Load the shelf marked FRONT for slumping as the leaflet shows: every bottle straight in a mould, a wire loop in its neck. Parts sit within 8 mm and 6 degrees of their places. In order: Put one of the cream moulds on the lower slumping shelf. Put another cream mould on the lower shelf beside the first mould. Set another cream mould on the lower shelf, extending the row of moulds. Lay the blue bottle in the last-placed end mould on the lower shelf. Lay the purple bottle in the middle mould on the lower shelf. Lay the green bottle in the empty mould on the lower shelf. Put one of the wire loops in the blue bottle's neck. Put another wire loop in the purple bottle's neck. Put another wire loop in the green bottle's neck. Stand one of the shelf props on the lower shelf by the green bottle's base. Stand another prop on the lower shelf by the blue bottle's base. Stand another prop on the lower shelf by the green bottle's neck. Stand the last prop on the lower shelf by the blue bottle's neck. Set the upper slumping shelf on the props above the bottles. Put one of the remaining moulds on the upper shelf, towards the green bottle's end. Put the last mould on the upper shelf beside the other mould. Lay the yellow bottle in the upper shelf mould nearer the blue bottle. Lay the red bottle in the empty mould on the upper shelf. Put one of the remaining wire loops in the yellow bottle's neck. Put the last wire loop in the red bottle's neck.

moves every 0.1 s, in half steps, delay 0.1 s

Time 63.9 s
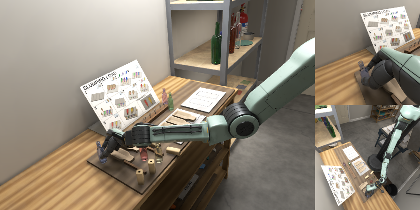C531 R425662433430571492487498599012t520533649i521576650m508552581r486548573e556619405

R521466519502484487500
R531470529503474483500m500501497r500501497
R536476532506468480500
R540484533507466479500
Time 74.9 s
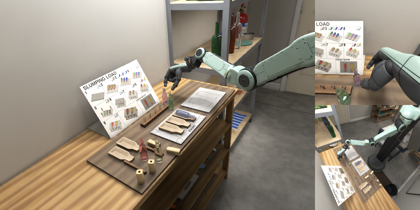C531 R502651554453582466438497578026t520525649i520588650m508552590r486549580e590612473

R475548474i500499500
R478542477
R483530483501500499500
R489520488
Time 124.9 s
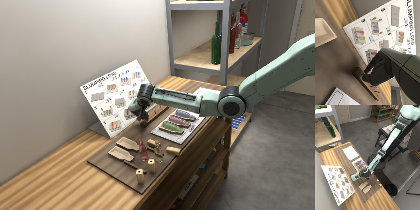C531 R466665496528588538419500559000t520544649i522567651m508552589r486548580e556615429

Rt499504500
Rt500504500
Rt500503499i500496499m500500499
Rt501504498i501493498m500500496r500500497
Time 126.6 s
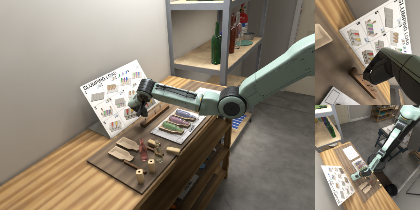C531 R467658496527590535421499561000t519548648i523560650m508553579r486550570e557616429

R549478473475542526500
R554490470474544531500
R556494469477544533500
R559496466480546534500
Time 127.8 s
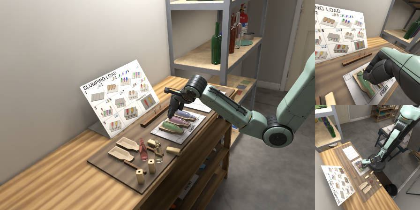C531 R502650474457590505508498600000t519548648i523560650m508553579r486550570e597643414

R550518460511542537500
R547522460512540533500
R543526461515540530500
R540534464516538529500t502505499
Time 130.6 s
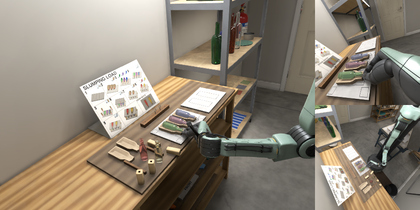C531 R517669464439554558568498573000t520548649i523560650m508553579r486550570e617647405

Rt499500500i500501500
Rt500499500
hold
Rt501500499i500503501
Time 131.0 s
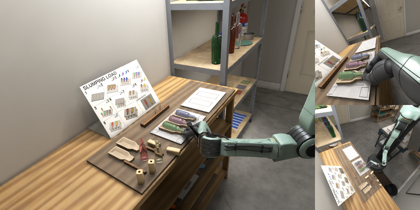C531 R517669464439554558568498573000t519545649i523559649m508553579r486550570e617647405

Ri499504501
Rt501496499i499509501m500500501r500500501
Rt500491500i497519501m500499505r500499505
Rt500488500i497521499m500500507r500499506
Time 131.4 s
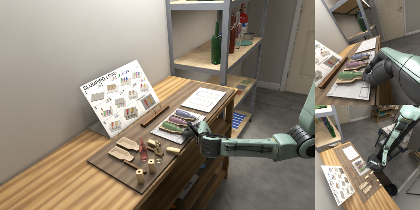C531 R517669464439554558568498573000t520543648i523561650m508553579r486550570e617647405

Rt499493501i498512499m500500507r500499506
Rt500498500i500503499m500499504r500499505
Rt500502500m500500503
Rt500503500i500498500
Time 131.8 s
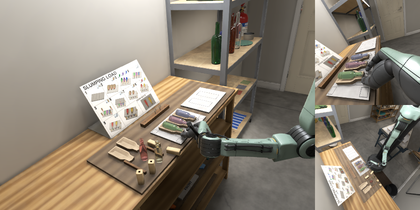C531 R517669464439554558568498573011t519535649i521577650m508552587r487549578e617647405

Rm500500502r500500501
hold
Ri500499500
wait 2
R507490490t500496500i499504500
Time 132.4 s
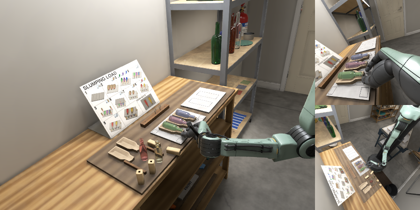C531 R517669464439554558568498573008t519537649i521575650m508552589r487548579e617647405

R510476479t500492500i499508500
R495466463499492499500t500491500i499509500
R471460447499482499500
R455466430497472497500
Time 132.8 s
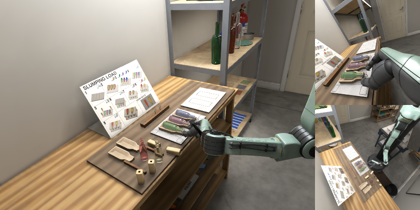C531 R518663458437554555565498576019t519529649i520583650m508552589r487548579e619647405

R446476418496468499500
R452488427496470499500
R460498441497476497500
R474510461499484499500
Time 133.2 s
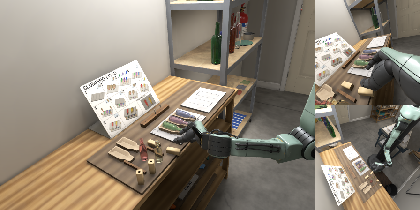C531 R508658441427557539547499588022t519528649i520585650m508552589r487548579e618647403

R483516477500490500500
R492516489
R497514497
R497510500
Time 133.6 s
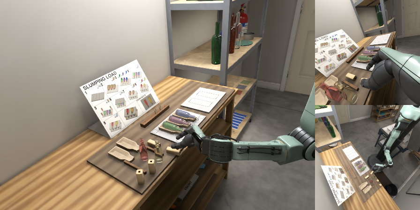C531 R505660436425557534541499591022t519528649i520585650m508552589r487548579e617647403

hold
hold
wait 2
R496506501
hold
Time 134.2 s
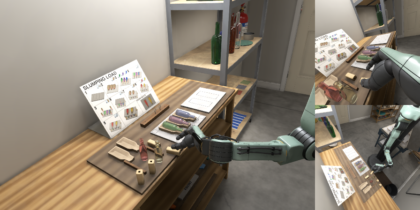C531 R505660437425557534541499591022t519528649i520585650m508552589r487548579e618647403

hold
hold
R497518497499498499500t500502500i500498500
R497534497t500504500i500497500
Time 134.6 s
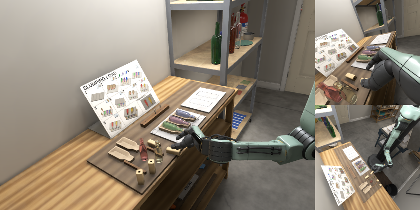C531 R505661437425557534541500591022t519528649i520585650m508552589r487548579e618647403

R497544500t501507499i501494499m500500497r500500497
R497546500500498500500t500501500i500499500m499500500r500500501
R497538500t500498500r500500501
R499526499m500500502
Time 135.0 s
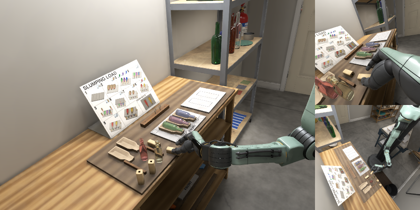C531 R504669437425557533540500592014t520533648i520580649m508552588r487548578e619647403

R499516499
R499512499
hold
hold
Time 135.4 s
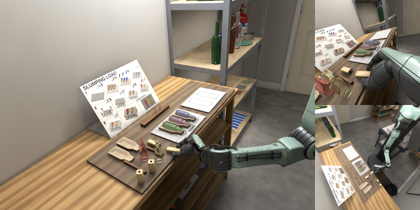C531 R504672437425557532540500592019t519529649i520583650m508552589r487548580e619647404

R497504497
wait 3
Rt500504500i500497500
Rt500505500i500495500
Rt500505500
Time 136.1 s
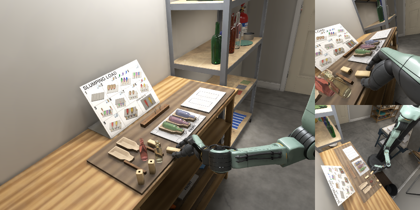C531 R504672437425557532540500592016t520531649i520581650m508552589r487548580e619647404

Rt500504500i501495500
Rt500504500i501495500
Rt500504500i501495500
Rt500500499i500499500
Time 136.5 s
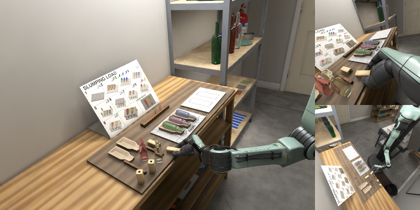C531 R504672437425557532540500592009t520536649i521576650m508552590r487548580e619647404

Rt500504498i500495498m500500499r500500499
Rt501509497i501490497m500500496r500500496
Rt501513497i502488496
Rm500500496r500500496
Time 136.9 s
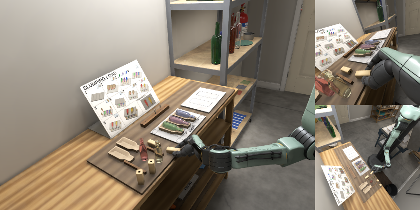C531 R504672437425557532540500592008t519536648i521574650m508552587r487549577e619647404

Rm500500496r500500497
Rm500500496r500500497
Rm500500496r500501497
Rm500500496r500501497
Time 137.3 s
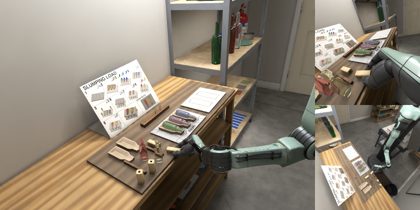C531 R504672437425557532540500592007t519537648i521574650m508552582r487549573e619647404

hold
Rm500500496r500501497
hold
hold
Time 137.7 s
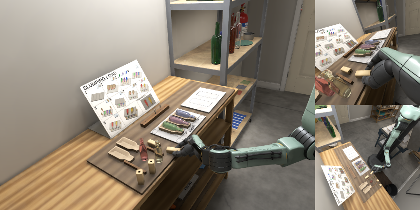C531 R504672437425557532540500592007t519537648i521574650m508553578r487550570e619647404

R499486499t502511497m500502498r500501498
R497466500497496497500
R490454513495488486500
R483448525492478474500
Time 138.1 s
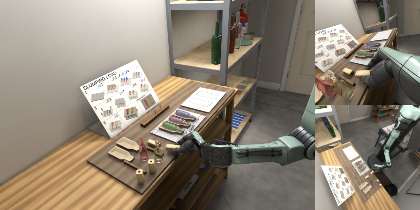C531 R504667437426560530537500593008t520537648i521574650m508554575r486551568e620647404

R478456532491472470500
R475468535491470467500
R472478535494468465500
R471484536497468462500
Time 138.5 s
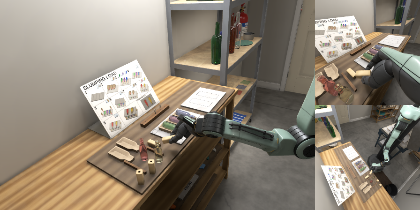C531 R500658444438578510516500599008t520537648i521574650m508555575r486551567e614647405

R470488538498466458500
R467488538499464456500
R467490538502462456500
R467494538508462456500
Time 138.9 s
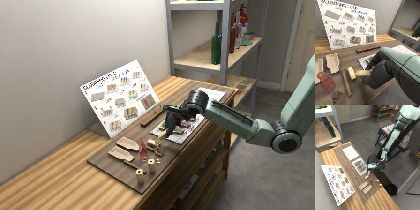C531 R494656452465594496489500599008t520537648i521574650m508555575r486551567e598643409

R465496536511462456500
R467496535514462456500
R467498535516462459500
R467500532521462461500
